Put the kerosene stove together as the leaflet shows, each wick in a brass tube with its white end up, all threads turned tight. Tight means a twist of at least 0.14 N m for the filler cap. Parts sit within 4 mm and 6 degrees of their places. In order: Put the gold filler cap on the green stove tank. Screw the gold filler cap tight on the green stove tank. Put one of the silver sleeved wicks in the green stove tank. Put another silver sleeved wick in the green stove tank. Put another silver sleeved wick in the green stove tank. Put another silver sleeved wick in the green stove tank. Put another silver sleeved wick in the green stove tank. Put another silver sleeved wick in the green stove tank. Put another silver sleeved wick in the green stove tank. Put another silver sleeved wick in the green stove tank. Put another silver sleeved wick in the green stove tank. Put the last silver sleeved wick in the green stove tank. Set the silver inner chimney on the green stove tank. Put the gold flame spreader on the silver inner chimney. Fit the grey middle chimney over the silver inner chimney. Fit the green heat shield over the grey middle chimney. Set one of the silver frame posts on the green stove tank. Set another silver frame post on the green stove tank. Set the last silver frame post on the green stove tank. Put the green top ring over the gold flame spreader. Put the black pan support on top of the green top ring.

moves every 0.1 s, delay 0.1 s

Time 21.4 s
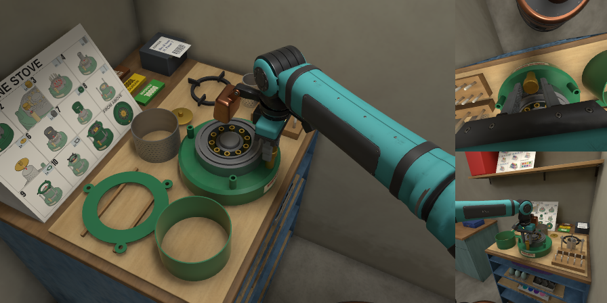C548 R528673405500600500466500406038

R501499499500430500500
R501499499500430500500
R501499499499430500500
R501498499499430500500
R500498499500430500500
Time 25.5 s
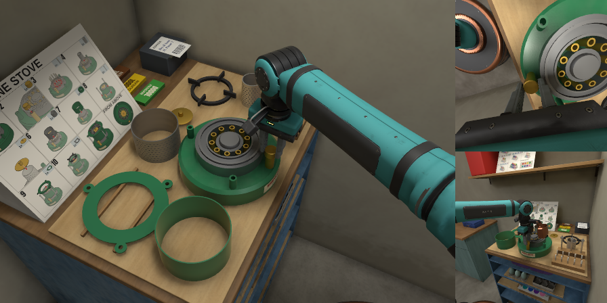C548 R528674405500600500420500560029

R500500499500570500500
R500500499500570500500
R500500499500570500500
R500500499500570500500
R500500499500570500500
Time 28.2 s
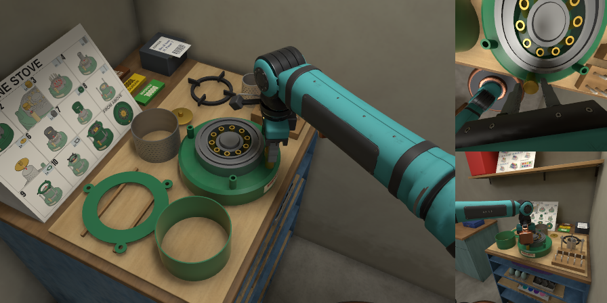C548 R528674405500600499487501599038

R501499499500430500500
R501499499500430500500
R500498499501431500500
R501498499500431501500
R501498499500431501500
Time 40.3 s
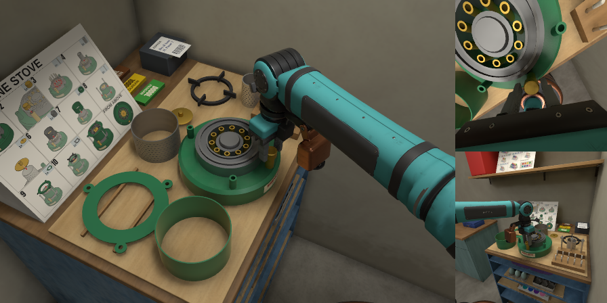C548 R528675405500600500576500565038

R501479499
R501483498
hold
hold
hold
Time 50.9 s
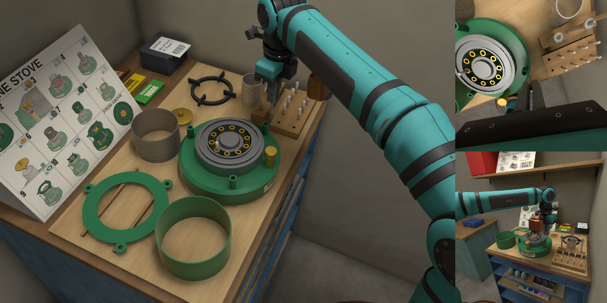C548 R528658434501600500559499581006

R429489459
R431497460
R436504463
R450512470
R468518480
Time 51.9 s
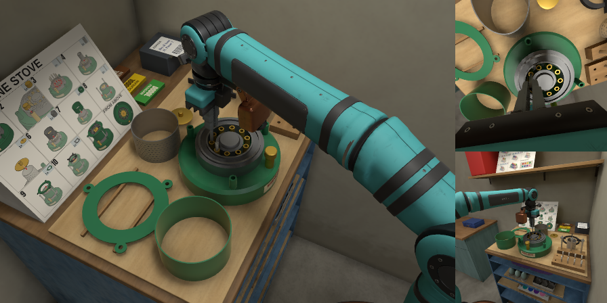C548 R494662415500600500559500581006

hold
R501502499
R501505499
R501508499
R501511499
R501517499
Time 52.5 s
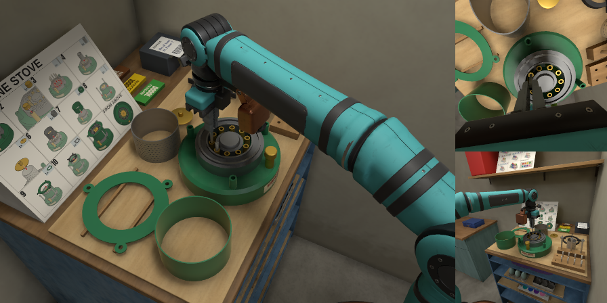C548 R493663415500600500559500581006

R501521499
R501522499
R501519499
R501512498
hold
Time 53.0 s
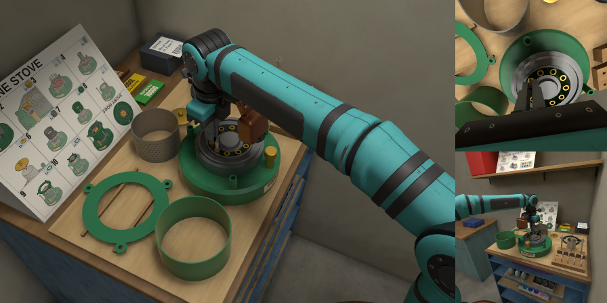C548 R493672415500600500559500581006

hold
hold
R501499499500501500511
hold
hold
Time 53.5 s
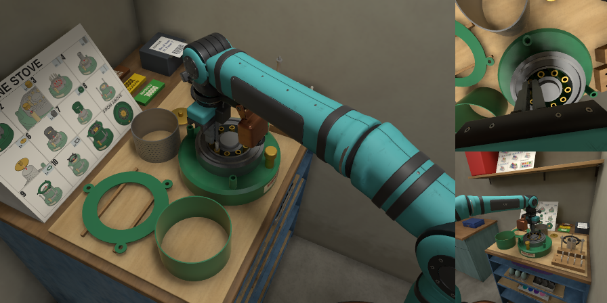C548 R494673415500600500559500581015

hold
R500493499
R501482499
R508475505
R520475516
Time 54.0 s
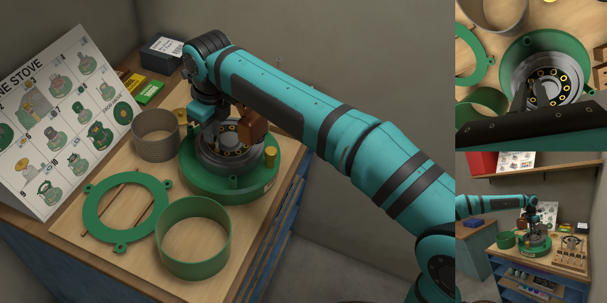C548 R494670415500600500560500580017

R534483529
R547493541
R556502548
R561508551
R562513551
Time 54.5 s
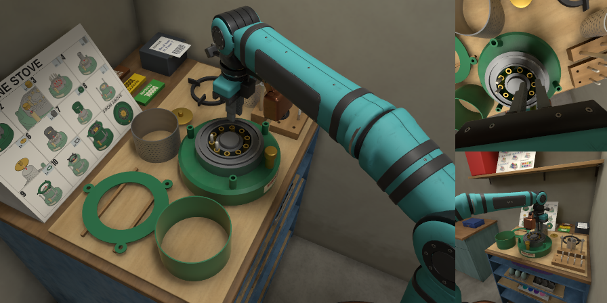C548 R510666430499600500559501580017

R562517551
R560521551
R559525550
R553528544
R542531534
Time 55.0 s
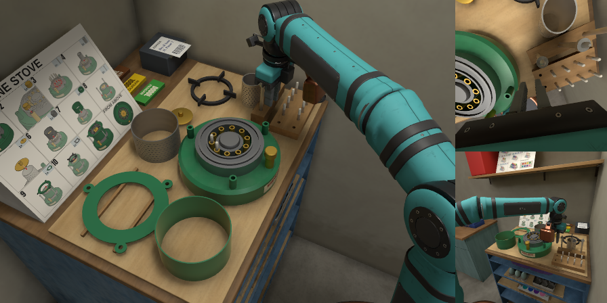C548 R534675451499600500559501580017

R528532522
R515531511
R506525504
hold
hold
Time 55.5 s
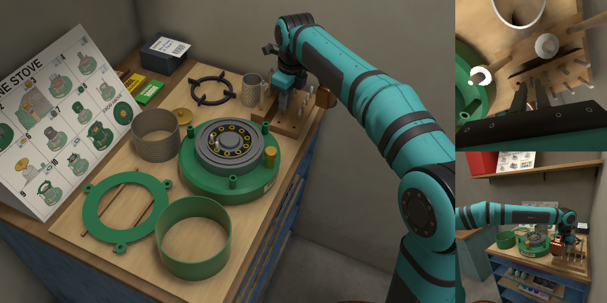C548 R543687459500600500560500580017

R501500499
hold
hold
R501499499500500500483
hold
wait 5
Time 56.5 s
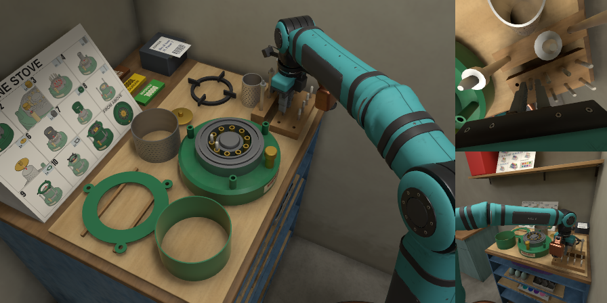C548 R543688459500600500560500580008

hold
R500491499
R500478499
R499464496
R496453491
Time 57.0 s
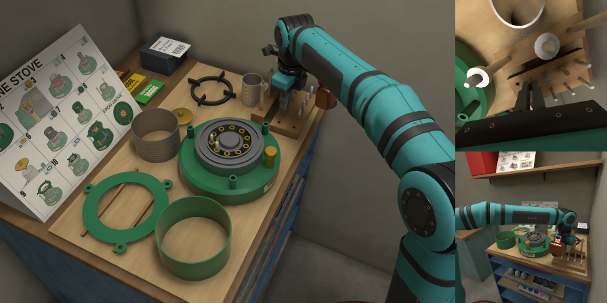C548 R543686459500600500560500580006

R487449480
R475450465
R464456451
R457463442
R454470438
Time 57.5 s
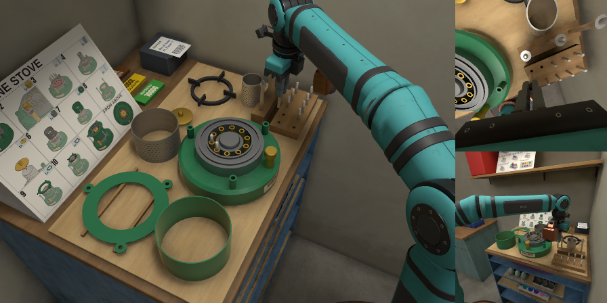C548 R536667450500600500560499580006

R452475436
R452481434499499501500
R451485433
R453491436
R456499441
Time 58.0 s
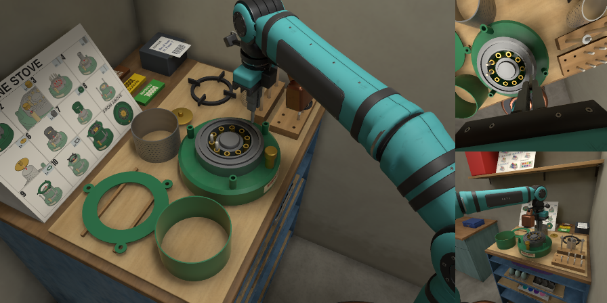C548 R516657424500600501559499580006

R466507453
R478515469
R489516484
R496512493
hold
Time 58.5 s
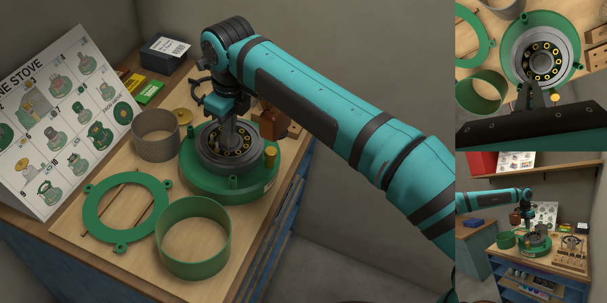C548 R503660406500600500559500581006

hold
hold
hold
R501502499
R501505500501500500500
R501508500
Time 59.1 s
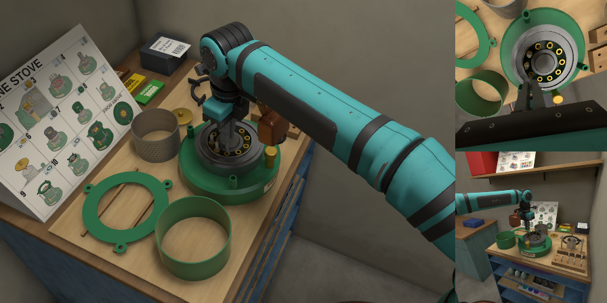C548 R503662406500600500559500581006

R501511499
R501517498
R500522499
R500522499
R501519499
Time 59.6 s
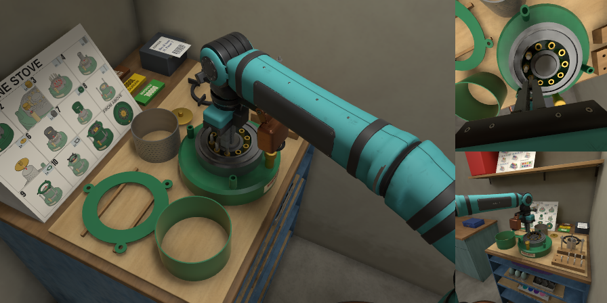C548 R503668406500600501559500581006

R501511499
hold
hold
hold
hold
R501499499500500500511
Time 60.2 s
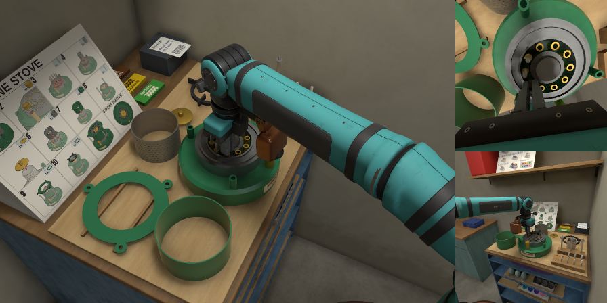C548 R503673406500600501559500581006

hold
hold
hold
R501492499
R501481499
R508475506
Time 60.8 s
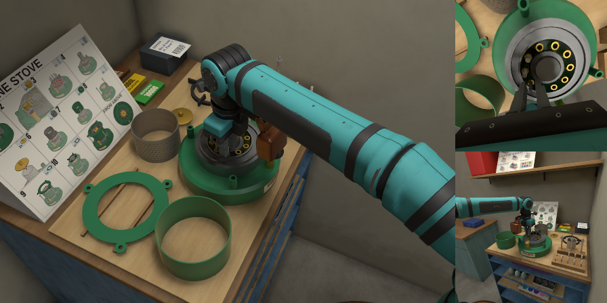C548 R503673406500600500559500581017

R521476517500498500500
R536484532500497500500
R549493544500495500500
R557502552500495500500
R561508556500494500500
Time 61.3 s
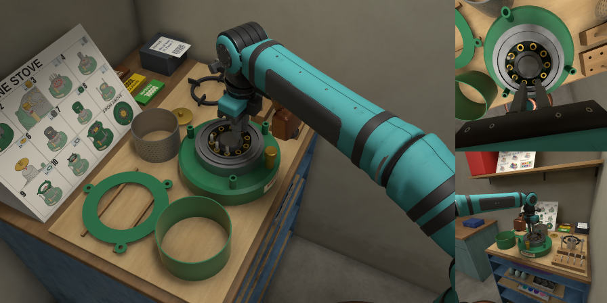C548 R512666415499600500557500582017

R562514557500494500500
R561517556501494499500
R561520555501494499500
R560524554501494499500
R554528548501495499500
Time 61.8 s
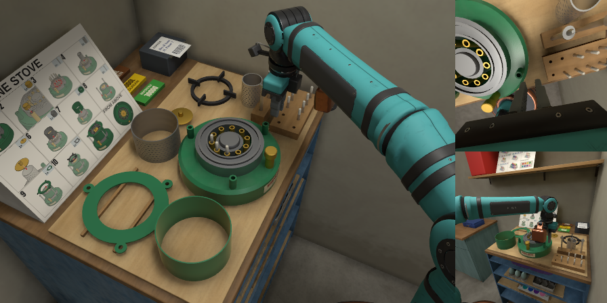C548 R536671439499600499549501587017

R543532539501496499500
R529533525
R516533513
R507526504
R502515500
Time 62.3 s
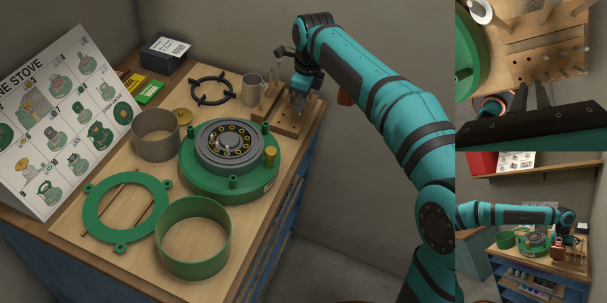C548 R553684454499600500544501590017

R501506499
hold
hold
hold
R501498499500500500483
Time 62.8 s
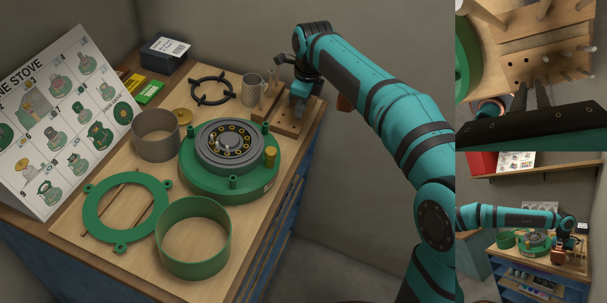C548 R553688454500600500544500590017

hold
hold
hold
R500497499
R500485499
R500472499
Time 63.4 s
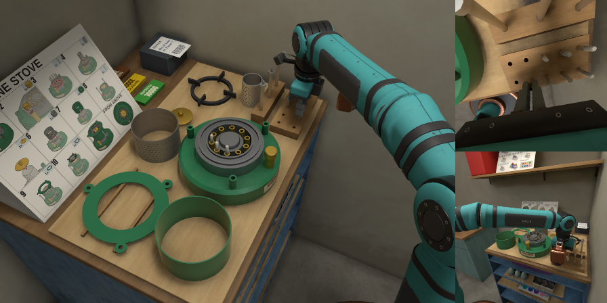C548 R553688454500600500544500590006

R496458496
R488451492
R471450483
R455453474
R442459467
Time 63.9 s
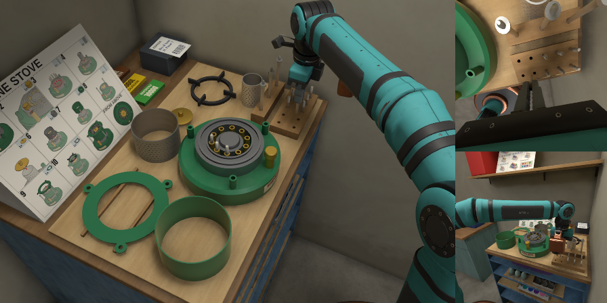C548 R549673452500600500544500590006

R436466463
R432473461
R430478460
R429483459
R429488459
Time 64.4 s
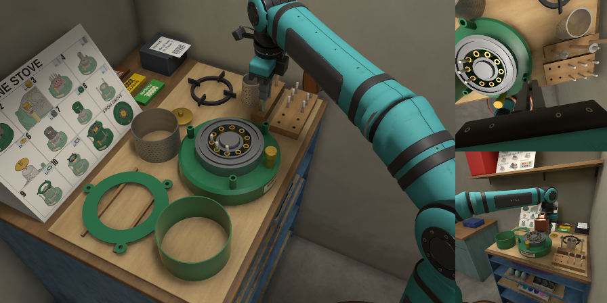C548 R523659438501600500545499590006

R434496462
R442503466
R459511476
R476516485
R490515493
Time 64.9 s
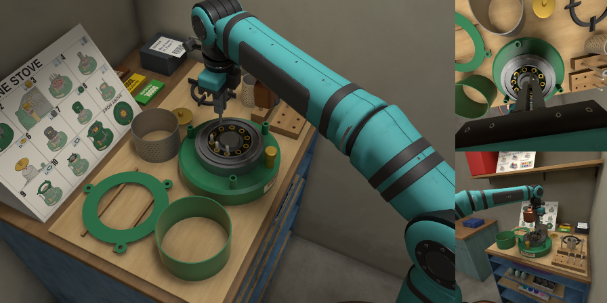C548 R497658423501600500544499590006

R497509497
hold
hold
hold
R501502499
R501505499
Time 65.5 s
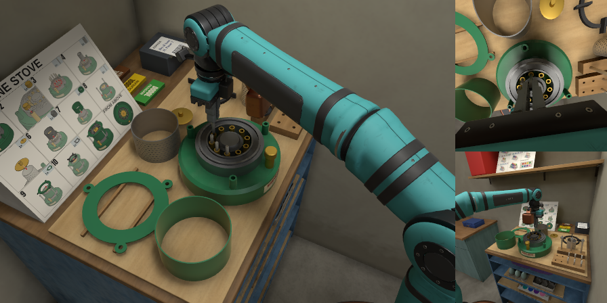C548 R494662422500600500544500590006

R501508499
R501512499
R501517499
R501521499
R501521499
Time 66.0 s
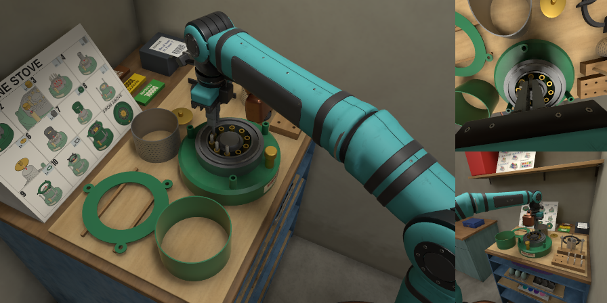C548 R494666422500600500544500590006

R501518499
R501511499
hold
hold
hold
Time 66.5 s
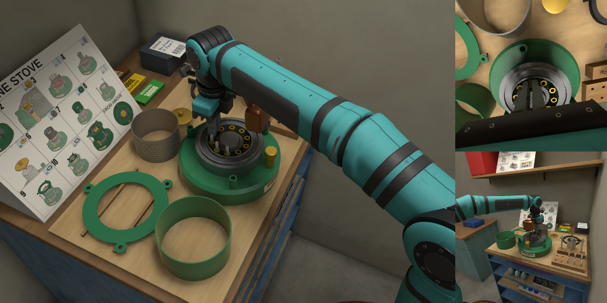C548 R494673422500600500544500590006

hold
R501500499500500500511
hold
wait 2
R500496499
R500485499
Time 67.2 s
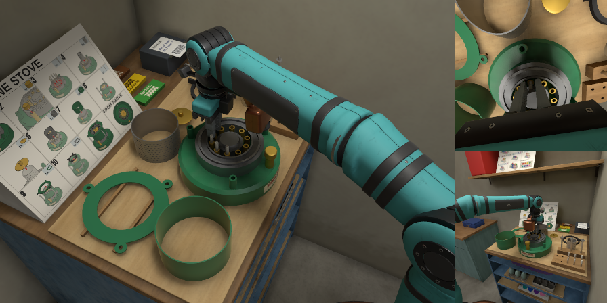C548 R495674422500600500544500590017

R502474500
R509467506
R519468514
R534475527
R547484538
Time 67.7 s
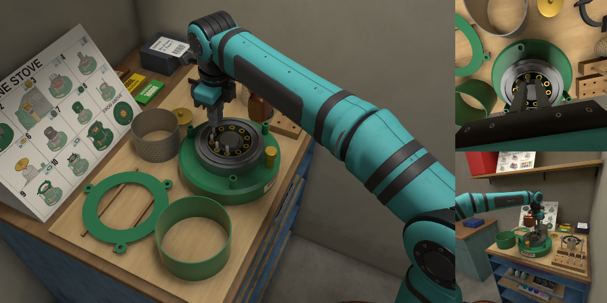C548 R497665424500600500544500590017

R556493546
R560500549
R561506549
R561510549
R560515549
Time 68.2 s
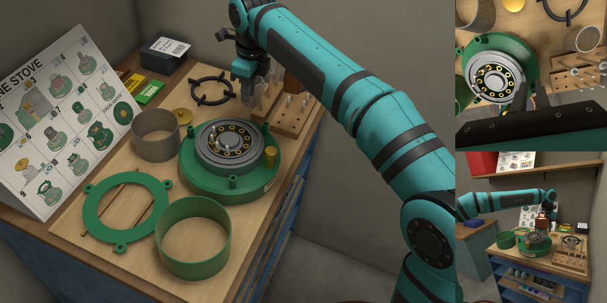C548 R518662442499600499544501590017

R558520548
R555527545
R550534541
R538541529
R524545518
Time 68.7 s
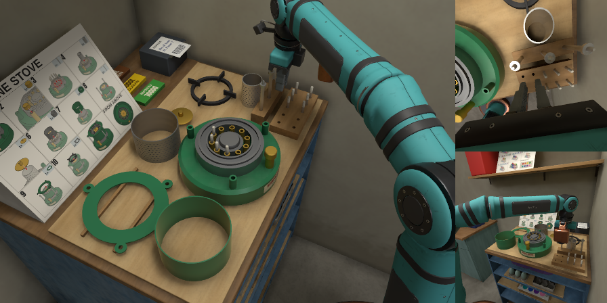C548 R541671462499600499544501590017

R511541507
R504533502
R502521500
hold
hold
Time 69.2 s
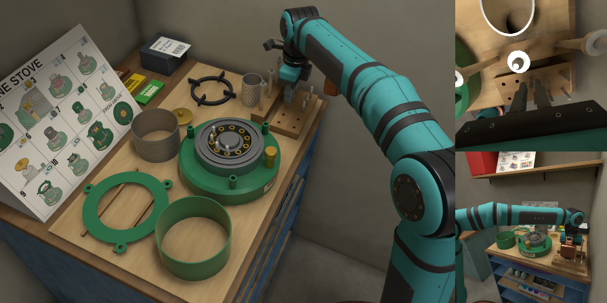C548 R547687467500600500544500590017

hold
hold
R500499499500500500483
hold
hold
